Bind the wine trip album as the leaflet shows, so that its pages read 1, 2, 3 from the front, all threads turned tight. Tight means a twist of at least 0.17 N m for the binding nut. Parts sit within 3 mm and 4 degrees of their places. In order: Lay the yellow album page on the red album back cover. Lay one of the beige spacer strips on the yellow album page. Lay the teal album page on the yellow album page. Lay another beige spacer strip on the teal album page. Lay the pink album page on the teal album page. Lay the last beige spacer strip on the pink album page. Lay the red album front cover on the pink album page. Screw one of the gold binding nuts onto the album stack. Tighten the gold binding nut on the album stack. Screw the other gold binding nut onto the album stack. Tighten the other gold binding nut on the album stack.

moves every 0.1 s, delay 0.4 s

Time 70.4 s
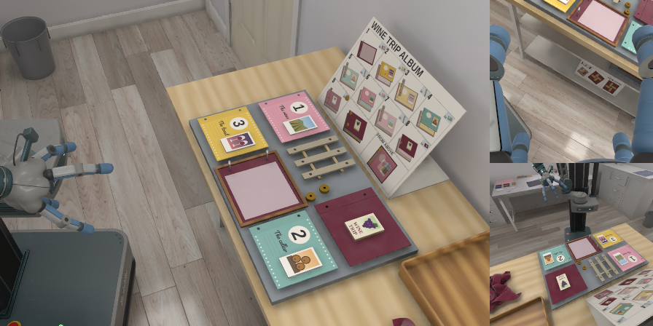C548 R412716430559566547530537412161t500407658i593500658m500593658r407500658e332661439

hold
B502500495
B509500482
B517499465
B524499450
R500500499 B529498441
B531498436
B531498437
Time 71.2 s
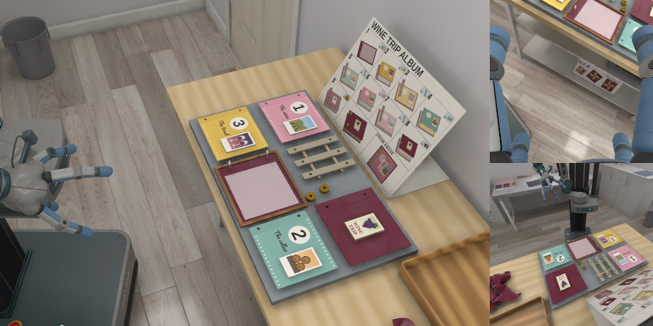C548 R412716425561566544525537410161t500407658i593500658m500593658r407500658e333661439

R499500500 B528498444
B523499454
B516499469
R500500501 B508500485
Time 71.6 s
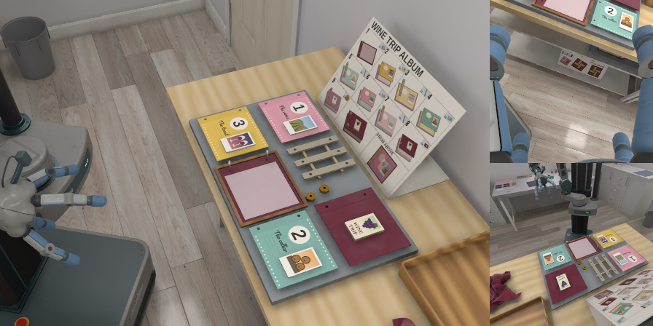C548 R412716411568566533509537407161t500407658i593500658m500593658r407500658e336661438

R501500501 B504500501
B506500515
R501500500 B512500527
R502500500 B518500539
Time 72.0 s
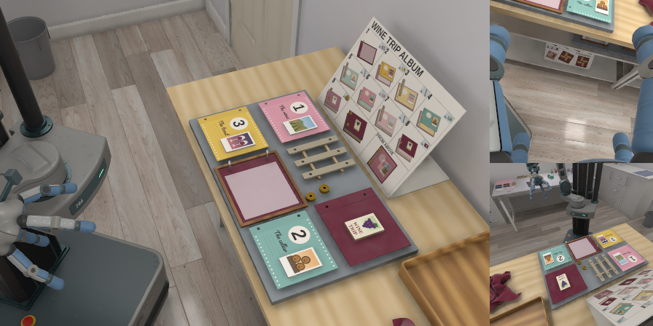C548 R411716400572566524497537407161t500407658i593500658m500593658r407500658e339661437

B523501549
B527501559
R501500501 B530502565
B533502572
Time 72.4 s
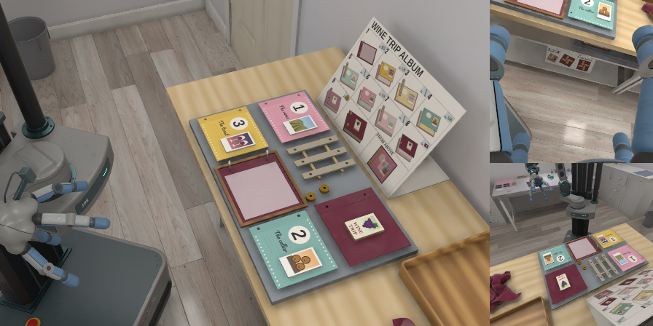C548 R421716403570565529504537407161t500407658i593500658m500593658r407500658e347661435

B535502575
B536503576
B536503576
B535502572
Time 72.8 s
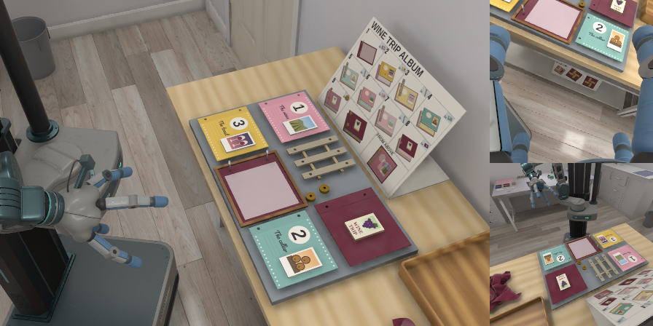C548 R449716416563566542522537410161t500407658i593500658m500593658r407500658e370661432

B532502565
B528502560
B525502552
B520501541
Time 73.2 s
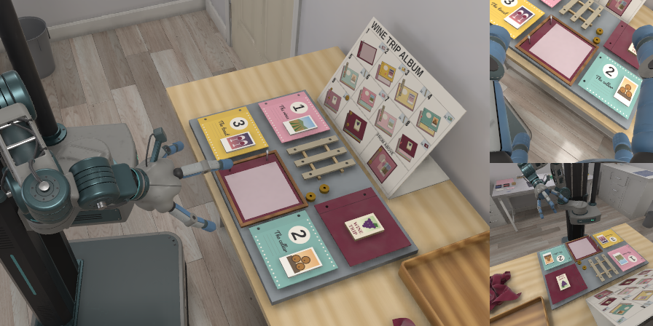C548 R478716436551566555542537417161t500407658i593500658m500593658r407500658e397661434

B515501529
B509501517
R499500498
hold
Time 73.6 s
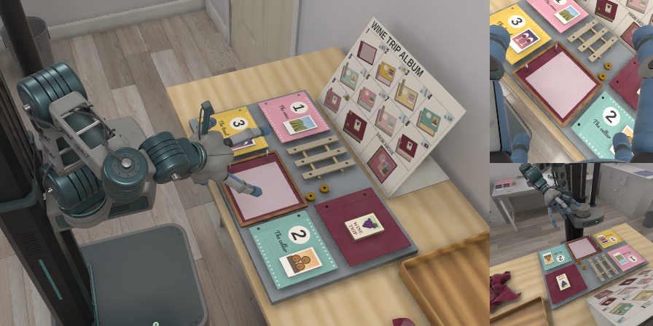C548 R495716455541566563555537425161t500407658i593500658m500593658r407500658e415661439

hold
R501500501
hold
hold
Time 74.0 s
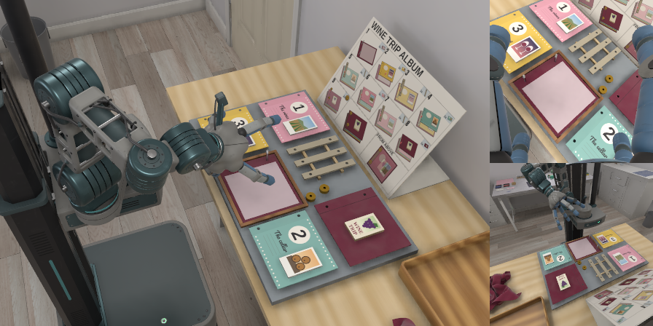C548 R497716458540566564558537427161t500407658i593500658m500593658r407500658e419661440

B500500500
R501501502
R503502508499499500500
R506504515497497499500
R508506522495496499500
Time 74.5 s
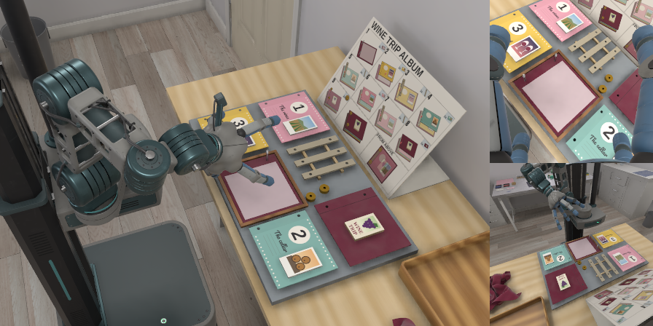C548 R497716458540566564557537427161t500407658i593500658m500593658r407500658e419661440

R508508529494495498500e496499509
R508510535492493497500e493499509
R505511539491492497500e492499510
R502512543490492496500e489499511
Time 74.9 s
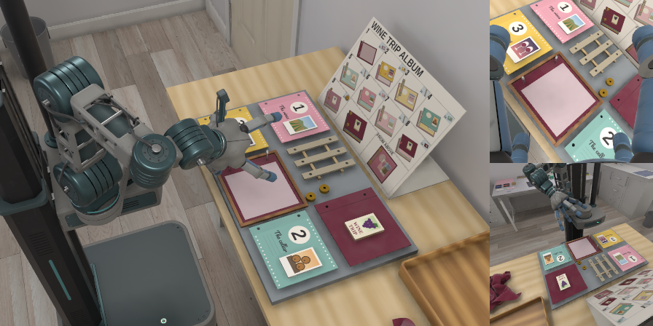C548 R499718464538568563560534428161t500407658i593500658m500593658r407500658e419660443

R498513544489491494500e486499509
R493513544488490493500
R489513541488489492500
R485513537487488492500
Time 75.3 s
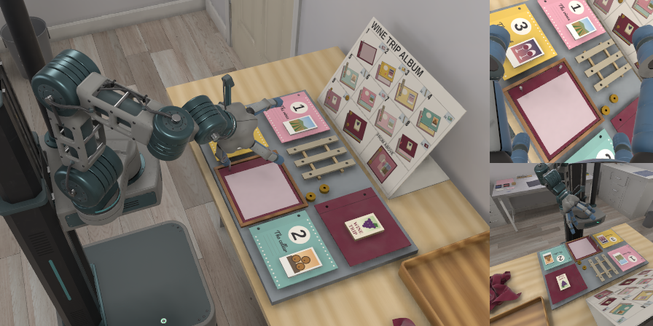C548 R502723480534574558570522432161t500407658i593500658m500593658r407500658e416660447

R482511532487488491500
R481509528488489490500e487501489
R481507522489489490500
R481505517490490490500
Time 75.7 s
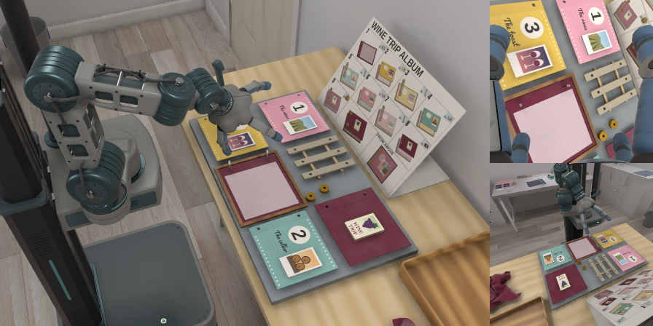C548 R497729497534580550582502442161t500407658i593500658m500593658r407500658e410660448

R485504513492491491500
R487503508493492492500
R489501506494493493500
R492500504496495495500
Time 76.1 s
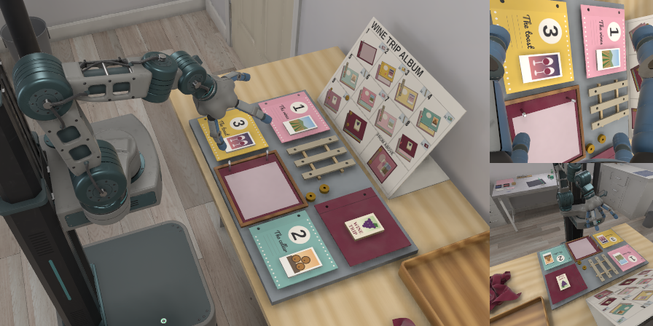C548 R489733507538582543588481457161t500407658i593500658m500593658r407500658e405661442

R495500503497497497500
R497500501499498498500
hold
R500500500500500500500
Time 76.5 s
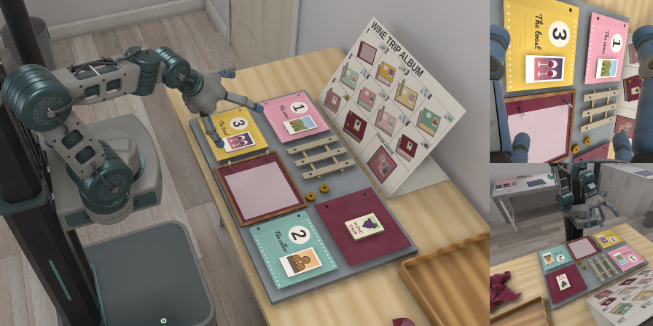C548 R485733510543581540590468469161t500407658i593500658m500593658r407500658e405662437

R500500500
hold
R500501500499499500500t500509500i491500500m500491500r509500500
R501502501498497500500t500512500i488500500m500488500r512500500
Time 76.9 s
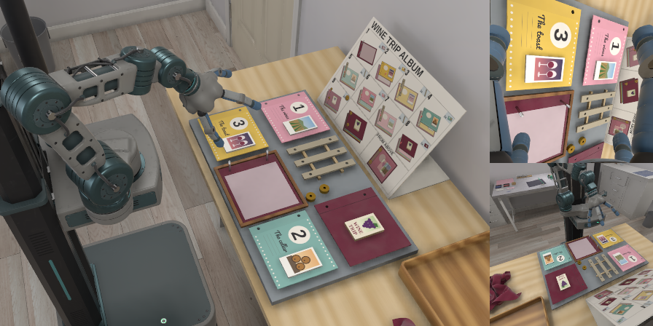C548 R484733510544581540589466471161t500407658i593500658m500593658r407500658e405662436

R502503501497494501500t500511500i489500500m500489500r511500500
R503504502495490501500t500511499i490500499m500490499r510500499
R503505503494487501500t500511500i489500500m500489500r511500500
R504507503493486501500t500511500i489500500m500489500r511500500
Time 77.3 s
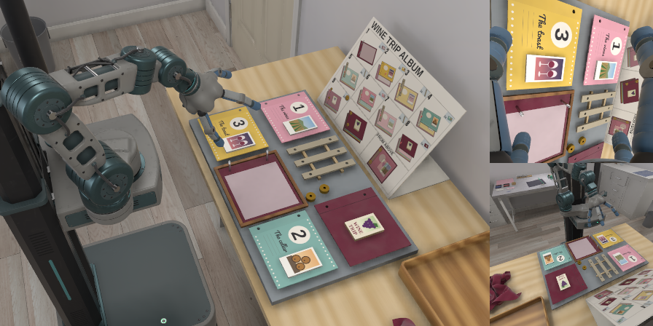C548 R484734510543581540590466473153t500414658i586500658m500586658r414500658e405662436

R504507503492485501500t500512500i489500500m500489500r511500500
R504507504492484502500t500505500i490500500m500490500r510500500
R504507504492484502500t500504500i496500500m500496500r504500500
R504507504492484501500t500502500i496500500m500496500r504500500
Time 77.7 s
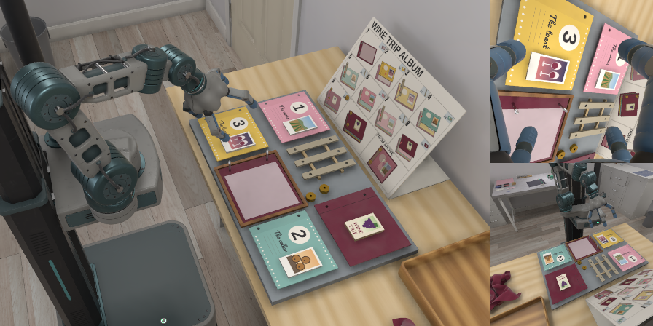C548 R485736511535585539594466492127t500428658i574500658m500574658r426500658e410661440

R503508504492484501500t500506500i494500500m500494500r506500500
R504507503492484501500t500502500i498500500m500498500r502500500
R504507503492484501500
R503507504492484502500t500498500
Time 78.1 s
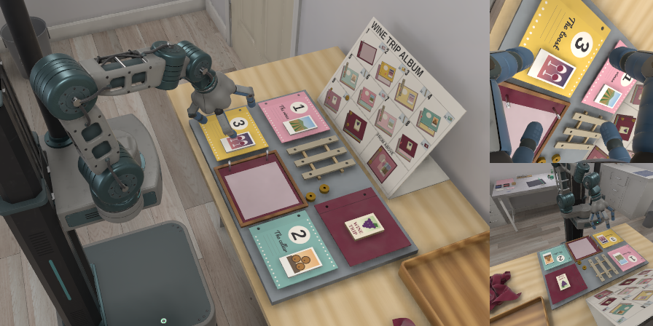C548 R486739512524590536593468519112t500435658i566500658m500566658r434500658e418660445

R503508504492485502500
R504509504491485501500
R504509504492484501500
R504510505492484501500
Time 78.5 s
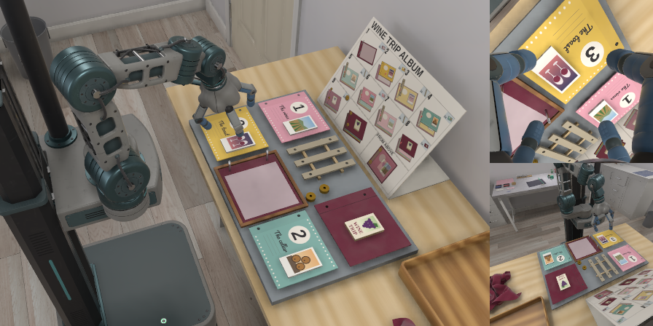C548 R487742514514595529586473544107t500437658i563500658m500563658r437500658e426660450

R504510505492484501500
R504511505492484501500
R504511505492484501500
R504511505491485501500
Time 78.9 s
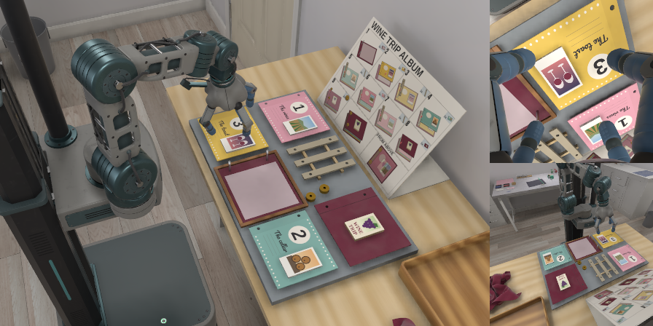C548 R489747515507598520573482566108t500436658i563500658m500563658r437500658e435660455

R504510505492486501500
R503509504493487501500
R502507503495489500500
R501505502496492500500
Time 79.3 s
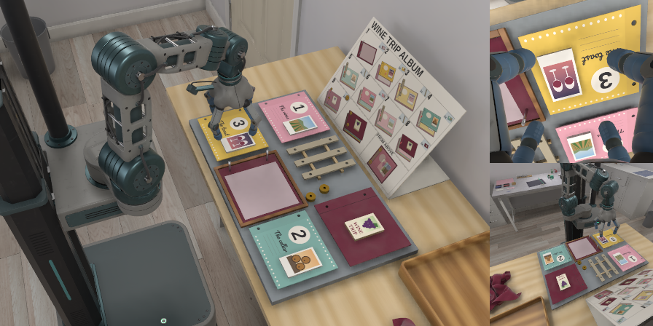C548 R490751517502600509556492583108t500436658i563500658m500563658r437500658e443661462

R501503501497495500500
hold
hold
hold
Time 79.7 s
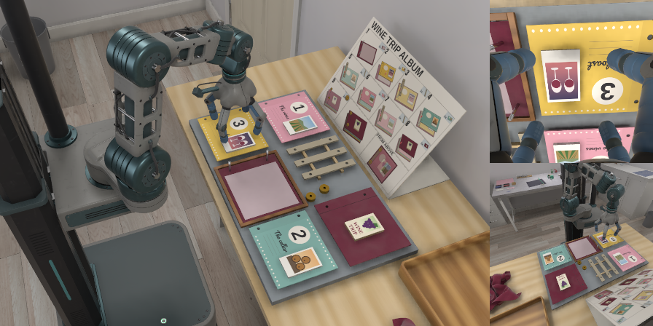C548 R491754518500600501541499591108t500436658i563500658m500563658r437500658e447661468

R500501500
R500503499
R500505498
R500505497
R500505497
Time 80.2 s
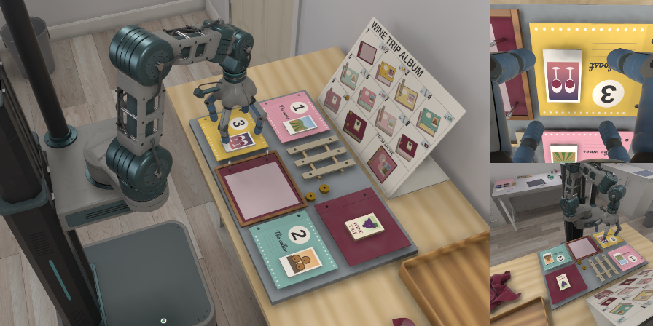C548 R491755518500600500540500592108t500436658i563500658m500563658r437500658e448661468

R501505498500501500500
R501505498
R501505498
R500506498
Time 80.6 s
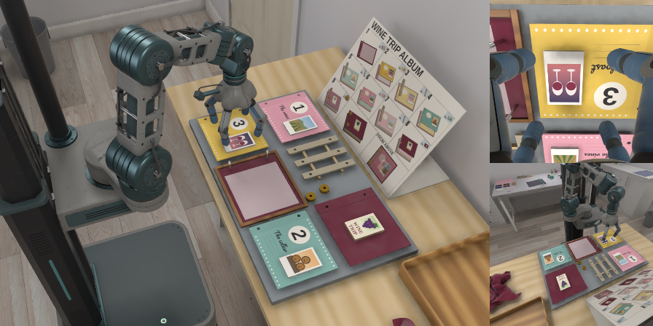C548 R491757517500600500540500592108t500436658i563500658m500563658r437500658e448662468

R500506498
R500505498
R500505498
R501505498
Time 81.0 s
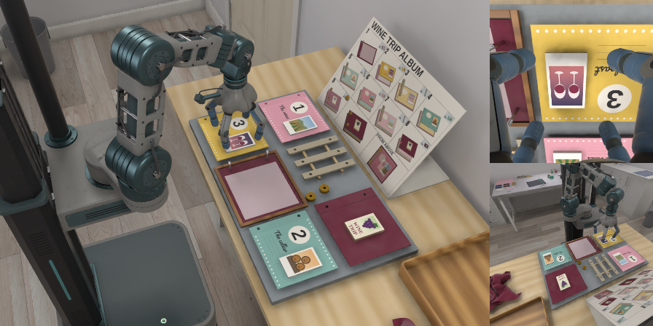C548 R492759516500600500540500591108t500436658i563500658m500563658r437500658e449662469

R501505498
R500505499
R500504500
R500504500
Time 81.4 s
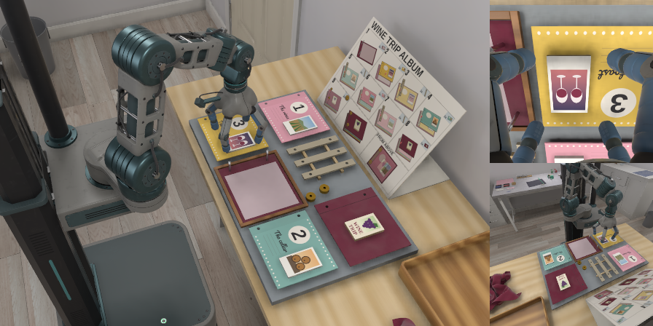C548 R492761516500600500540500591108t500436658i563500658m500563658r437500658e449662469

R500504500
R500504500
R500504500
R500504500
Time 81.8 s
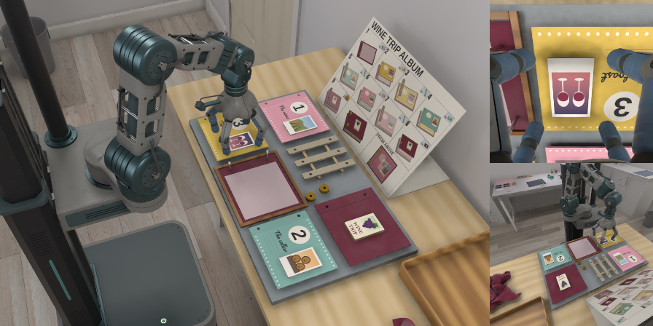C548 R492763515500600500540500591108t500436658i563500658m500563658r437500658e450662470

R500504500
R500504500
R500504500
R500504500
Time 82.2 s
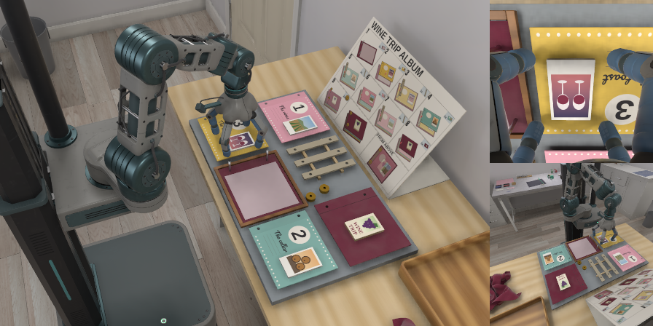C548 R492765515500600500540500591108t500436658i563500658m500563658r437500658e450662470

R500504500
R500504500
R500500500
hold
